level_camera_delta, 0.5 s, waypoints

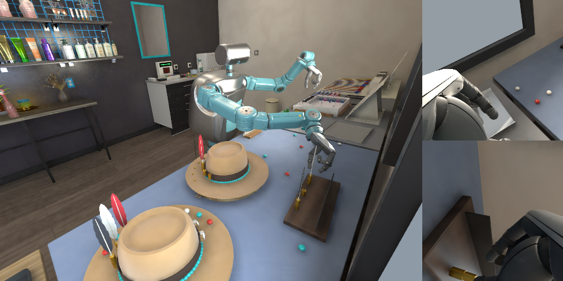R 383 442 621, -58 65 -50, 65 -1 -76, 13, tips 15 27 124, 15 66 125, 6 43 75. L 619 257 1238, -34 91 -25, -60 0 80, 18, tips 15 -23 124, 15 -70 125, 6 -43 74. Base. Camera 1320, -3 44 90, 100 6 0

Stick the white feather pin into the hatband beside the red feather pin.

R476523479501501502501t501500500i500500500m500500499 L500500500500500500501t500500500i500500500m500500500 B500500500
